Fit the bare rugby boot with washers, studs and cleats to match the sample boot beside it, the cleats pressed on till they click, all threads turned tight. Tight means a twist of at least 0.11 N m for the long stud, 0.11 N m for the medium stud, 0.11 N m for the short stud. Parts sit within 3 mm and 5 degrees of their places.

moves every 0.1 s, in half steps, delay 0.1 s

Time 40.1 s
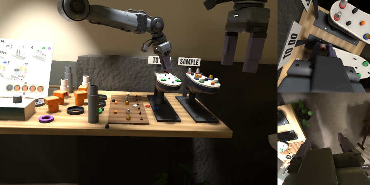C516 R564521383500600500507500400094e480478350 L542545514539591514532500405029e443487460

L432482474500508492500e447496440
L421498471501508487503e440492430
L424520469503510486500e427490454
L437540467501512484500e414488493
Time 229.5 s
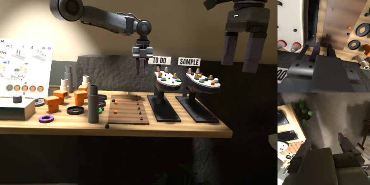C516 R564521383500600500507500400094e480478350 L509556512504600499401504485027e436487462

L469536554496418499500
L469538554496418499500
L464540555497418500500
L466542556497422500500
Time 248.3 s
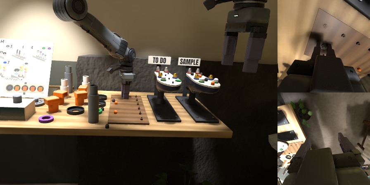C516 R564521383500600500507500400094e480478350 L491587518500600499534499406018e441486458

hold
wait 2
L501486499
L504470496500498500500
L516452485500482500500
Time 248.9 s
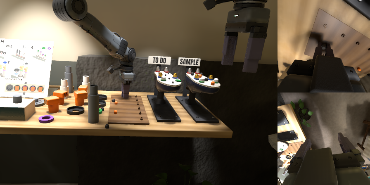C516 R564521383500600500507500400094e480478350 L491586518500600500534500406017e441486458

L528440472500462500500
L541438462500446500500
L544440459501432501500
L545444458500426503500
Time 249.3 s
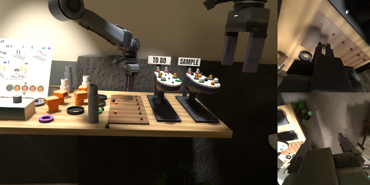C516 R564521383500600500507500400094e480478350 L497573513500600500557500418017e440486451

L544448459499424501500e523498494
L544450462500422500500
L541452462500420500500
L538454465499420501500
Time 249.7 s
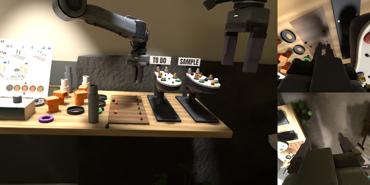C516 R564521383500600500507500400094e480478350 L507561503500600500593500464017e443486450

L538454465499420501500
L540456463500418500500e507502552
L541460462500418500500e495502566
L538464462499420501500e501498569
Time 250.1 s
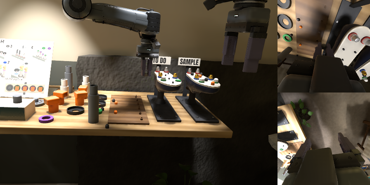C516 R564521383500600500507500400094e480478350 L516551495501600500597499526017e447486457

L544462459497420500500e510494561
L547464456499420499500e517492545
L547470454500420500500e525492528
L551474452500420500500e532492510
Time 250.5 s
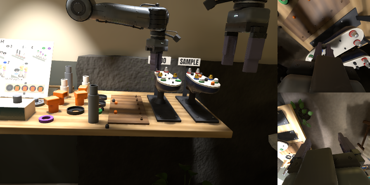C516 R564521383500600500507500400094e480478350 L525543486500600500564500577017e449485471

L555478451500420500500e538494496
L557484447499426499500e543494480
L554490447499434499500e547492471
L550496454500446500500e543492466
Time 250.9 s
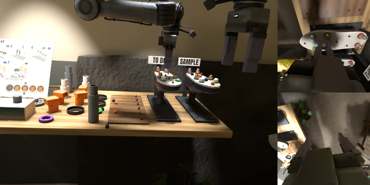C516 R564521383500600500507500400094e480478350 L537538474500600500510500600017e457483471

L540502463500458500500e534492466
L523508477499474499500e519496470
L510512490499488499500e504500476
hold
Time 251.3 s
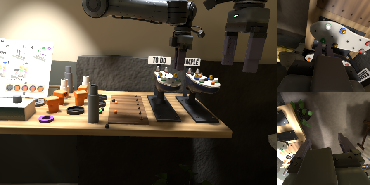C516 R564521383500600500507500400094e480478350 L546538466500600500478501597017e465482464

L500504500
hold
L500500500
hold
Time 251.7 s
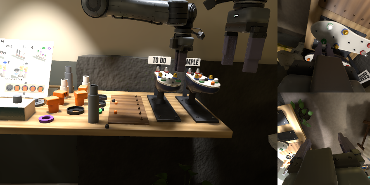C516 R564521383500600500507500400094e480478350 L546540466500600499476501597017e465482462

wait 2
L500502500503500500500
L500506500
L499510501
L500510500
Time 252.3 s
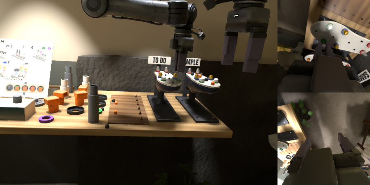C516 R564521383500600500507500400094e480478350 L546540466500600501476500597017e465482462

L500510500
L501508499
L500510500
L500510500
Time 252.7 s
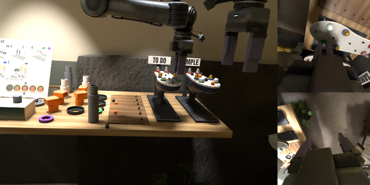C516 R564521383500600500507500400094e480478350 L546542466500600500476500597017e465482459

L500510500
L500510500
L500510500
L500510500
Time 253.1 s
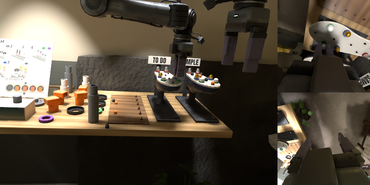C516 R564521383500600500507500400094e480478350 L546545466500600500476500597017e465482456

L500510500
L500508500
L500508500
L500510500
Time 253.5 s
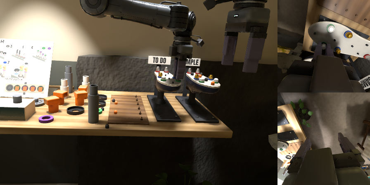C516 R564521383500600500507500400094e480478350 L546547466500600500476500597017e465482454

L500508500
L500500500
hold
hold
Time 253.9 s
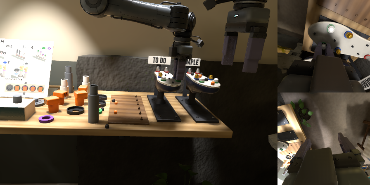C516 R564521383500600500507500400094e480478350 L546547466500600501476500597017e465481454

hold
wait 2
L500500500500534500500
L500500500500570500500
L500500500500590500500
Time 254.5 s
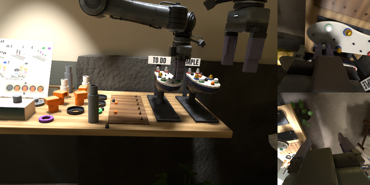C516 R564521383500600500507500400094e480478350 L546547466501600500494500600017e464482455

L500500500500602500500
L500500500500606500500
L500500500500606500500
L500500500500606500500
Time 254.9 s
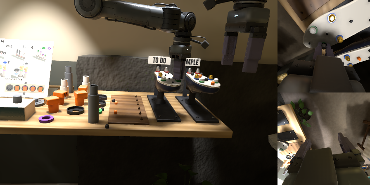C516 R564521383500600500507500400094e480478350 L546547466501600500566500575017e459483458

L500500500500606500500
L500500500500606500500
L500500500500606500500
L500500500500604500500
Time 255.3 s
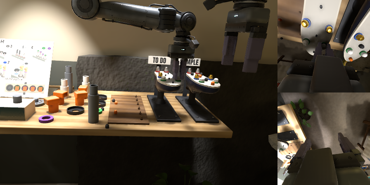C516 R564521383500600500507500400094e480478350 L546547466501600499600499503017e456484459

L500500500500604500500
L500500500500606500500
L500500500500606500500
L500500500500606500500
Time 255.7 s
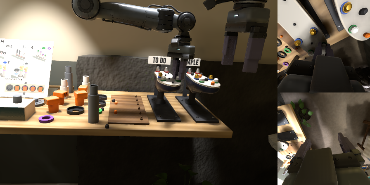C516 R564521383500600500507500400094e480478350 L546547466500600499571499429017e456484461

L500500500500606500500
L500502500500606500500
L500502500500606500500
L500502500500604500500e521494516
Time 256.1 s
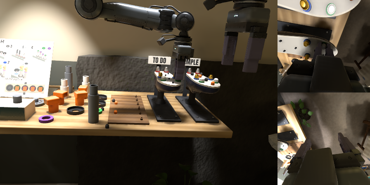C516 R564521383500600500507500400094e480478350 L546547466499600500496500400017e457484462

L500502500500604500500
L500502500500606500500
L500502500500606500500
L500502500500606500500
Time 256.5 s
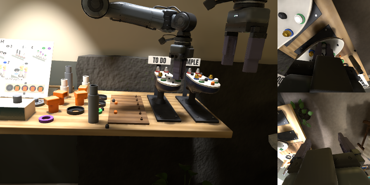C516 R564521383500600500507500400094e480478350 L546547466499600500425500434017e462483466

L500502500500606500500
L500502500500606500500
L500502500500606500500e513490521
L500502500500606500500e500498506
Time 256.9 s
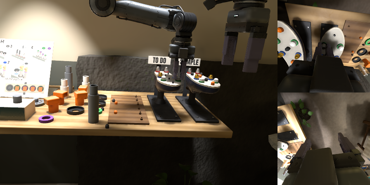C516 R564521383500600500507500400094e480478350 L546547466500600500401499511017e468480472

L500502500500606500500e496502501
L500502500500606500500e499500504
L500502500500604500500e500498508
L500502500500594500500e497500506
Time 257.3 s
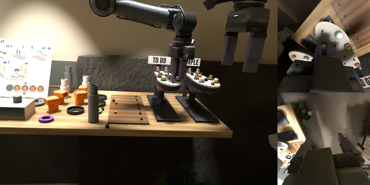C516 R564521383500600500507500400094e480478350 L546547466500600501440499580017e468480473

L500502500500578500510e499500504
L500502500500546500507
hold
hold
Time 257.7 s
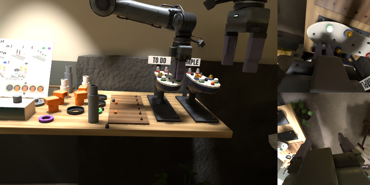C516 R564521383500600500507500400094e480478350 L546547466500600501483499599017e468479474

hold
hold
L500500500500494500500
L500500500500466500500
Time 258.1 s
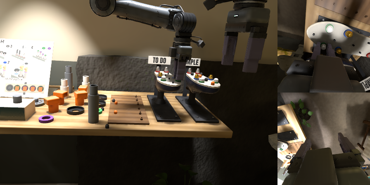C516 R564521383500600500507500400094e480478350 L546548466500600501482499598024e468479474

L501500499500436500500
L500500497500412500500
L500500500501400499500
L499500501501396499500
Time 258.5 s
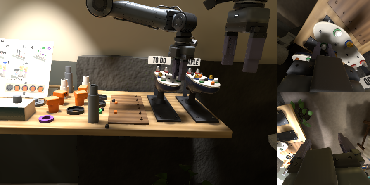C516 R564521383500600500507500400094e480478350 L546548466500600501442499581024e465481470

L499500501500396500500
L499500499500396500500
L501500499501396499500
L500500500500396500500
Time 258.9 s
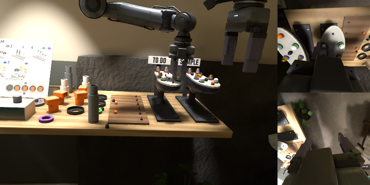C516 R564521383500600500507500400094e480478350 L546548466499600500400499504024e460483465

L500500500500396500500
L500500500500396500500
L500500500500396500500
L500500500500396500500
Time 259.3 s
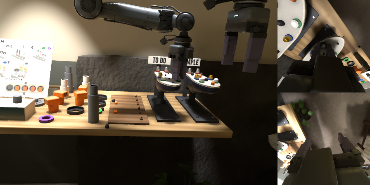C516 R564521383500600500507500400094e480478350 L546548466499600499428499430024e457484462

L501500499501396501500
L501500499501396501500
L500500500501396499500
L500500500501396499500
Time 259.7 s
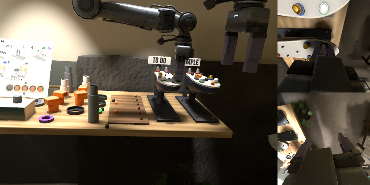C516 R564521383500600500507500400094e480478350 L546548466499600499501499400024e456484460

L500500500500396500500
L501498501500396500500
L500500500500396500500
L500500500500396500500
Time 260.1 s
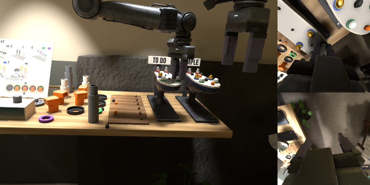C516 R564521383500600500507500400094e480478350 L546547466500600499566499425024e457484459

L500500500500396500500
L500500500500396500500
L500500500500396500500
L500500500500396500500e535488479
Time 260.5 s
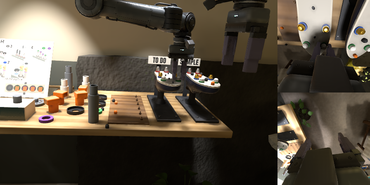C516 R564521383500600500507500400094e480478350 L546548466501600499600499506024e460483456

L500500500500394503500
L501500499500396503500e530486479
L501500501501396501500e511492489
L499500501500396500500e501500499
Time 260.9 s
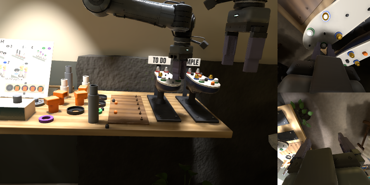C516 R564521383500600500507500400094e480478350 L546548466501600500564500577024e467480451

L499500501500398500500e499502504
L499500501500406500500e500500503
L500500500500422500500e503498500
L501500499500454500500
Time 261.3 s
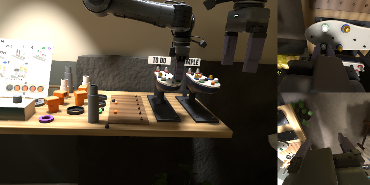C516 R564521383500600500507500400094e480478350 L546548466501600500496500600024e468480451

hold
hold
L499500501501500501486
hold
